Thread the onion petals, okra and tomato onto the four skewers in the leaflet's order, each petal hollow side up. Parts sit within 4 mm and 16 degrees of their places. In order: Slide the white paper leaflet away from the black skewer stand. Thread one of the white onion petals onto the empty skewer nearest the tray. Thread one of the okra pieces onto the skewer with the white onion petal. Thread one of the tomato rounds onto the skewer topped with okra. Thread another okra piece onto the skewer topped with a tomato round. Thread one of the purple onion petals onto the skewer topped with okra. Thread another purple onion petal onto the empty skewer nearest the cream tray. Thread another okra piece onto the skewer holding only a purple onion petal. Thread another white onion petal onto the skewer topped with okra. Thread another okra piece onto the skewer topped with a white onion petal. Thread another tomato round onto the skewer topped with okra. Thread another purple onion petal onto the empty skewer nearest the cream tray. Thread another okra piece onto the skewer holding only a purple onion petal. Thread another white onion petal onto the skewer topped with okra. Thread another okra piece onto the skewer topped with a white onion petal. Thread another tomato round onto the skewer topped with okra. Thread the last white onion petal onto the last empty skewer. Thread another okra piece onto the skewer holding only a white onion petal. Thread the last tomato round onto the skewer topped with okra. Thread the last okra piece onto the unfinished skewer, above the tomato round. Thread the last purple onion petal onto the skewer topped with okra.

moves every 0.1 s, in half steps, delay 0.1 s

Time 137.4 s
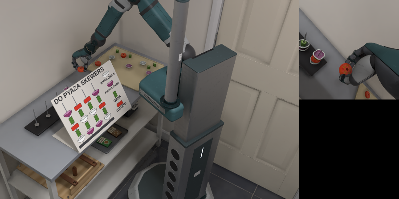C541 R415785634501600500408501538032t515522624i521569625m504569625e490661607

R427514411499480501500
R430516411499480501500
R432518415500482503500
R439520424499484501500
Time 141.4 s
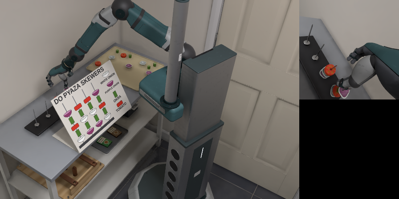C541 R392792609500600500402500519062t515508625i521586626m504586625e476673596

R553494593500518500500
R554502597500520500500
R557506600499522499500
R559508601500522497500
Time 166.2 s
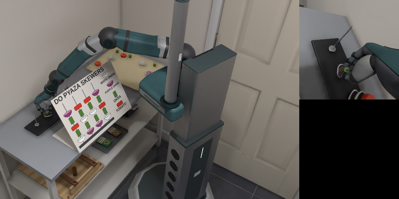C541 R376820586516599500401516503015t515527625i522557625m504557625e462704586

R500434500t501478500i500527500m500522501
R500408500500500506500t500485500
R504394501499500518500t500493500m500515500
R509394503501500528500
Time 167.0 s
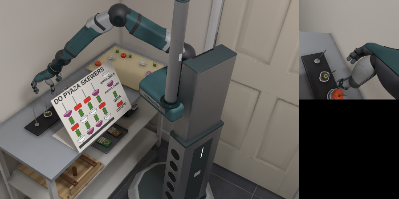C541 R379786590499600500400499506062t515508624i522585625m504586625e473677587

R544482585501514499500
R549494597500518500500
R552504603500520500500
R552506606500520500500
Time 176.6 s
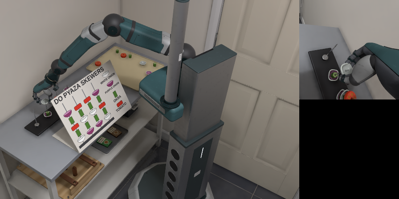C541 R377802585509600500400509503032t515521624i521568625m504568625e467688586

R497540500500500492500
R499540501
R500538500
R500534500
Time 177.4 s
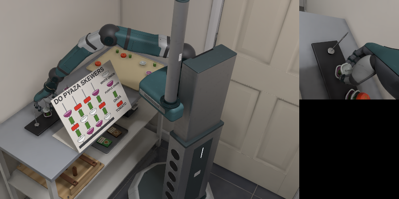C541 R376816585515599500401515503032t515521624i521568625m505568625e463701586

hold
hold
Rt500505499i500498500
R499498501t500502500i500499500m500499500
R499496501t500499500i500501500m500501500
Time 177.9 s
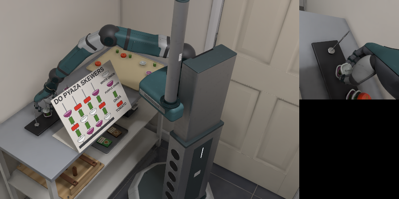C541 R376817585515599500401515503032t515521624i521568625m505568625e463701586

R500494500t500497500i500503500m500503500
R500482500t500495500i500505500m500506500
R501466501t500495500i500508500m500508500
R503438500500500506500t500498500
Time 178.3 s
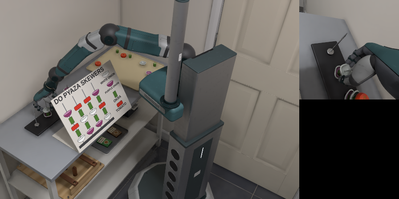C541 R376814585515599500401515503040t515517625i521572625m504572625e463700586

R503416503501500514500
R510412512501502520500t500501500
R517424526502504521500
R523444546501508514500
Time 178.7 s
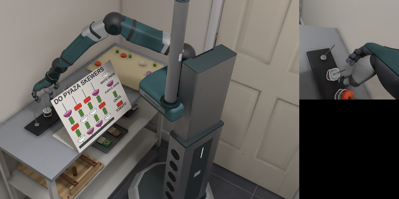C541 R377798587504600500400504504046t515516625i521577625m504577625e468686587

R528462564500512506500
R536482585500516500500
R542496596500518497500
R545502602500518497500
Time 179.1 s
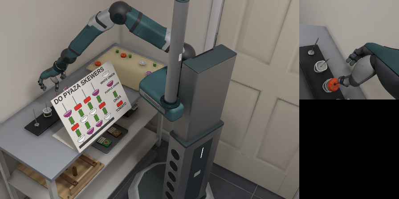C541 R384791601499600500401499513046t515516625i521577625m504577625e474676592

R548504604500518500500
R550506604500520500500
R552508606500520500500
R553508604500520500500
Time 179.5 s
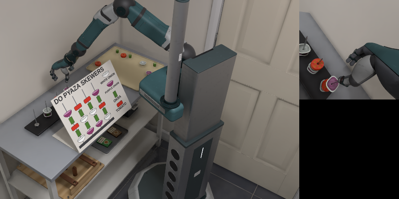C541 R394792622500600500404500527046t515516625i521577625m504577625e478673601

R555508603500520500500
R557508603501520499500
R559508601501520499500
R560510600500522500500
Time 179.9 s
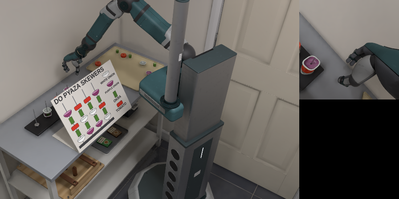C541 R405794643500600500409500541046t515516625i521577625m504577625e482672611

R563512600500522500500
R566514597500520500500
R566514597501520499500
R567514595500522500500
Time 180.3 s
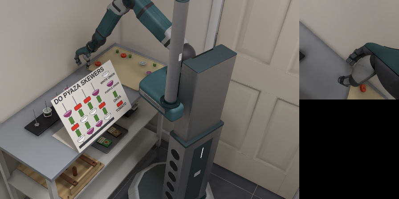C541 R418796662500600500416500555046t515516625i521577625m504577625e487672620

R568516594500522500500
R573518592500520500500
R574518591501520499500
R575518586500520500500
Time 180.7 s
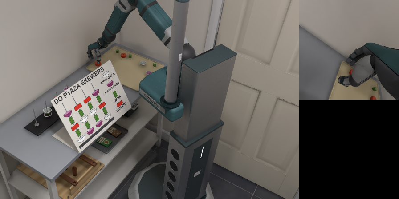C541 R432800681500600500426500567046t515516625i521577625m504577625e492674630

R577518585500522500500
R579520585500522500500
R579520585500520500500
R579520585501520499500
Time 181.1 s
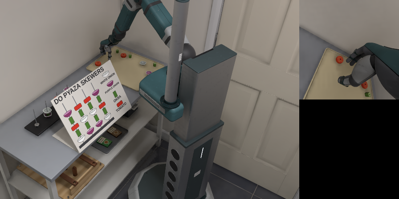C541 R447804699500600500437500578046t515516625i521577625m504577625e498678639

R579522585503520500500
R578522584501520501500
R578526584500520500500
R577530582500518500500
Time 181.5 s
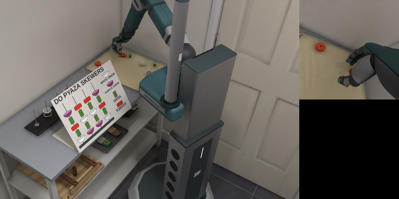C541 R463808716500600500449500586046t515516625i521577625m504577625e506683648

R575532581501518499500
R565534571501514499500
R554536559503512500500
R537532540501508501500
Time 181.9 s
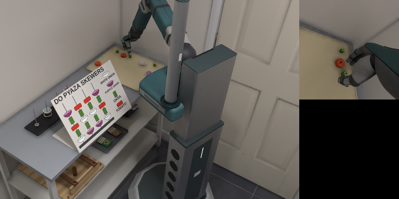C541 R477816731500600500460501592046t515516625i521577625m504577625e513692656

R524522525500506500500
R509510511
R504504504
hold
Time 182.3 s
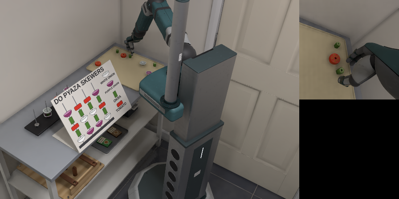C541 R481819736500600500463500593046t515516625i521577625m504577625e515698660

hold
R499506501t500506500i500495500m500495500
R496514504
R496522504
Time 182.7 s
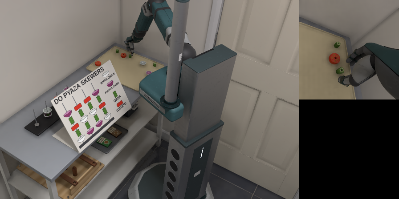C541 R481821736500600500463500593042t515518625i521575625m504575625e515698660

R496526504t500505500i500496500m500495500
R497524503t500504500i500496500
R499520501t500505500i500496500m500495500
R500514500t500505500i500496500m500495500
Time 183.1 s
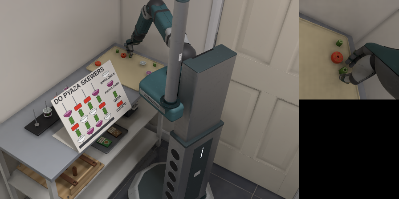C541 R480825737500600500463500593030t516524625i521569625m505569625e515703661

R500508500t500505500i500496500m500495500
Rt500505500i500496500m500495500
Rt499505500i500495500m500495500
Rt499505500i500495500m500495500
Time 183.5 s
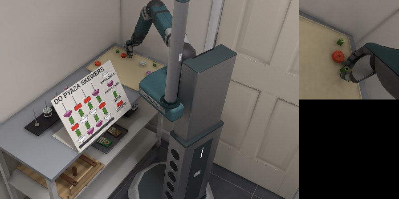C541 R480827737500600500463500593019t516530625i521565625m505563625e514705661

Rt500505500i500495500m500495500
Rt500500499i501500500m500498500
Rt501505498i500498499m500500499
R500498500t501509497i500495498m500499499
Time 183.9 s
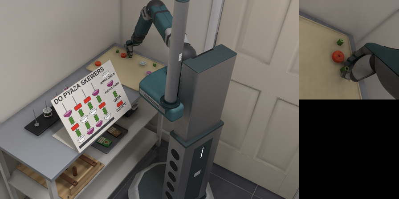C541 R480827737500600500463500593015t515531625i521562626m505560626e514705661

R500486500t501511497i500494498m500498499
R499468499
R496448493501498501500t501507498
R487436485500496500500t502504499i499495499
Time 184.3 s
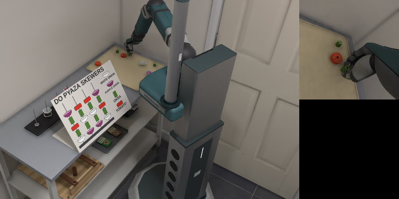C541 R480823737500600500463500593012t514534624i522562625m504560625e515702661

R473436470500494500500m500499499
R457444455500490500500t502505499
R443454438500486500500
R432462426499484499500t501507498
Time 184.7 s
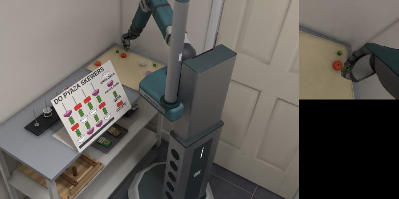C541 R473810730500600501458499591012t515533624i521562626m504559624e513690656

R428470419499482499500t502508498i500494498
R423478418499480499500
R422482416500480500500t502508498i499493498
R422482416499480501500m500498500
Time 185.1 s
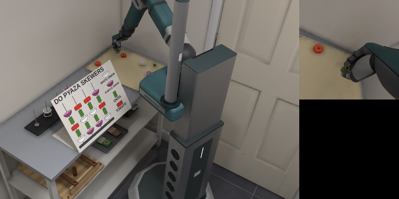C541 R459804713500600501446500584012t515534624i522562625m504559624e506681648

R422482414499480501500t502507498i499494498m500499500
R422480414500480500500t502506499
R423482415499480499500
R425482414499480499500
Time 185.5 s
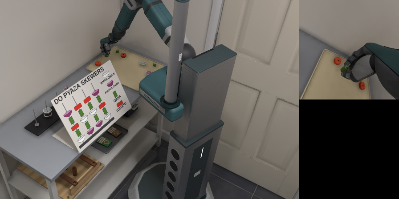C541 R443800696500600501434499575012t515533624i521562625m504559625e499676639

R426484412500480500500t502508498
R426484409500478500500t502509497i500494498
R429484406500478500500t502508498
R432486406499480501500t502506498
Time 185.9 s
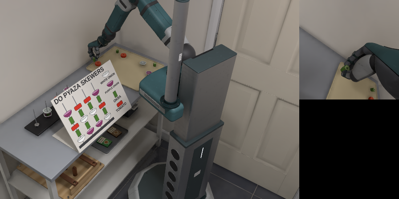C541 R428797678500600501423500564012t515534624i521562625m504559625e493673630

R433486405499480501500t502505499i499495499
R434488403500478500500t502506498i499494498
R436488402500478500500
R438488402500480500500t501505499
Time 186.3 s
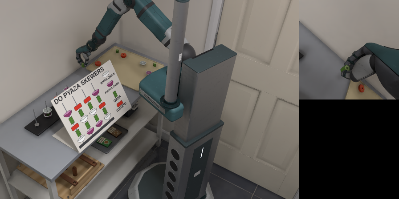C541 R414794659500600501414500551012t515534624i521562625m504559625e487671620

R441490399499480501500i500495499
R443490397500480500500t502507499
R444492399500480500500t502507498
R445492397500480500500t502507498i499494498
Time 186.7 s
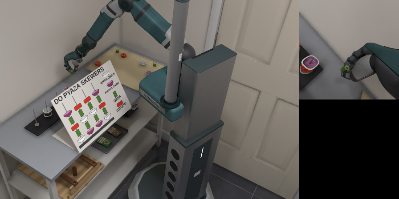C541 R402792638500600501407500538012t515533625i521562626m504559625e483671611

R447494396500480500500t502506498
R448492394500480500500t501505499
R451494394500480500500t502506498i500494498
R451494394500480500500i500495498
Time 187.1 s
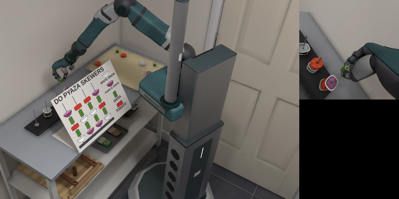C541 R391791617500600500403500523012t515533624i521562625m504559625e478672601

R452494393499480501500
R455496395499482501500
R461500404500484500500
R467504418500486500500
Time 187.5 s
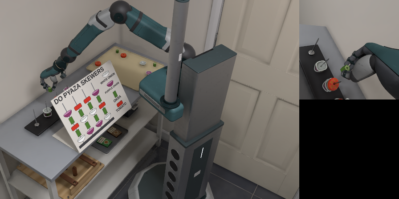C541 R382790596500600500400500510012t515533624i521562625m504559625e474675592

R478512444500490500500
R489514468
R495510485
R500502494499500501500
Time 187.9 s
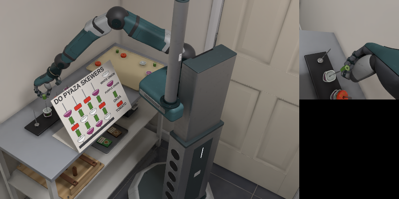C541 R378792586500600500400500503012t515533624i521562625m504559625e471679587

hold
Rt501505499
hold
R501506501
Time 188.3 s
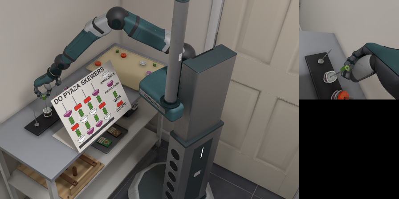C541 R378792586500600500400500504012t515533624i521562625m504559625e471680586

R501512501
R501516501
R501518501
R500524500500500497500
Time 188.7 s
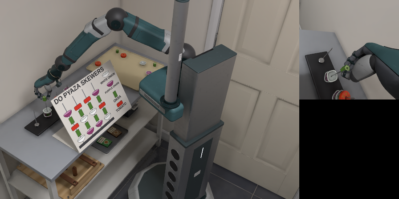C541 R378795586500600500400500504012t515533624i521562625m504559625e471681586

R499530501500500494500
R496538502499500486500
R494542500499500477500
R494544500499500480500
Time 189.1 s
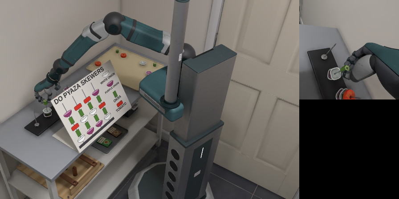C541 R378802586507600500400507504012t515533624i521562625m504559625e468686586

R497544500500500489500
R499542501
R500536500
R500528500500500500500
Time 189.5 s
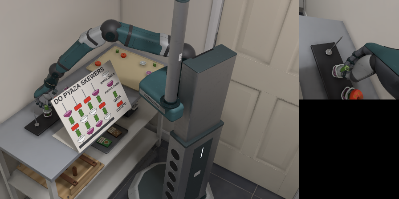C541 R377811586515599499401515504013t515532625i521561625m504559624e464695587

R500518500
hold
hold
hold
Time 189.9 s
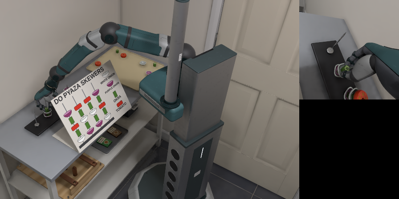C541 R377814586515599499401515504012t515532625i521561625m504559624e464698587

Rt501504499i500498500
Rt500499500i500499500
R499498501t500498500i500502500m500502500
R500494500t500496500i500504500m500505500
R501482501t500489499i500512500m500512500
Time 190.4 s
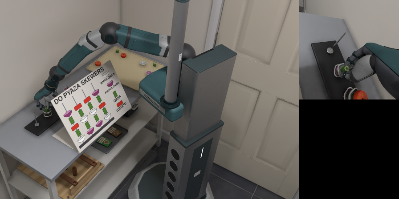C541 R377814586515599499401515504016t515530625i521562625m504559624e464698587

R501464501500500503500t500478500i500523501m500518501
R503438503501500514500i500519501m500517501
R506418505501500525500i500512500m500515501
R513416521501504523500m500509500
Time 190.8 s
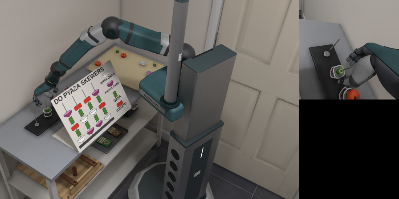C541 R377804586508600500400508504055t515511625i521583626m504578625e466692587

R518432539500508511500
R522456561500512503500
R527476583500514500500m500501500
R535490598500516500500
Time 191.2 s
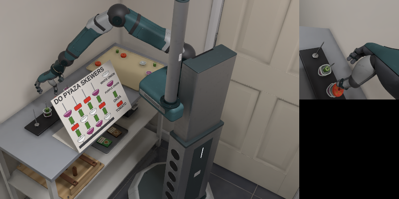C541 R381792596500600500401500510062t515508625i521585625m504585625e472678590

R538500606500518500500
R541506609500520500500
R542506610500520500500
R546506609500520500500
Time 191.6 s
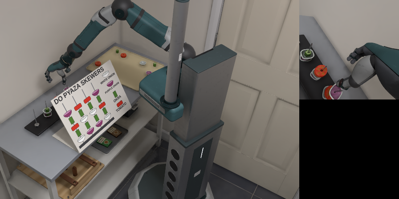C541 R389792617499600500403499524063t515508625i521585625m504585625e476675599

R549508609500520500500
R549510609501520499500
R551512607501520499500
R555512606500522500500
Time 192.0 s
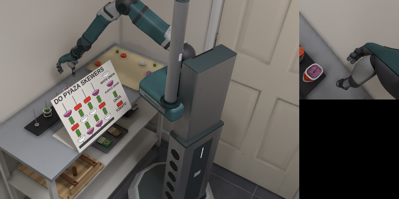C541 R399793639500600500407500538063t515508625i521585625m504585625e480674609

R556512604500522500500
R557512603500520500500
R559514604501520499500
R562516601500520500500t500501500
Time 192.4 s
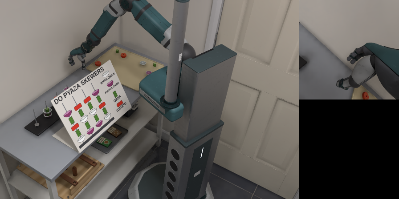C541 R410796660500600500414500552063t515508625i521585625m504585625e484675619

R563518600500520500500
R566518597500520500500
R569520597500520500500
R570520595500520500500
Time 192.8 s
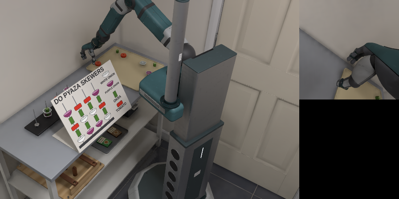C541 R423800680500600500423500564062t515508625i521585625m504585625e489677629

R573522592500520500500
R574522591500520500500
R575524589501520501500
R575524589501520501500
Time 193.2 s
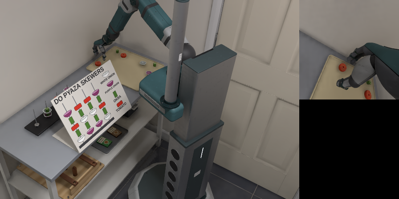C541 R438805699500600500434500575062t515508625i521585625m504585625e494681639

R575522589500520500500
R575524589500518500500
R574528588501518499500
R571532588500518500500
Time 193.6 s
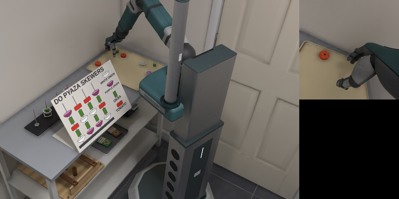C541 R453810717500600500445500583062t515508625i521585625m504585625e501687648

R570534587500518500500
R562538577501514501500
R550538563503512500500
R534532543
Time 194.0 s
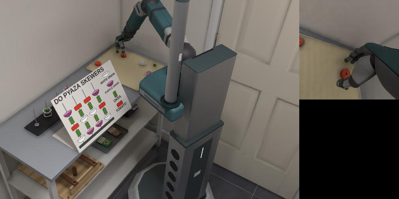C541 R466817733500600500455500589062t515508625i521585625m504585625e508698656

R521522528500504500500
R510512512
hold
R501500501501500501500
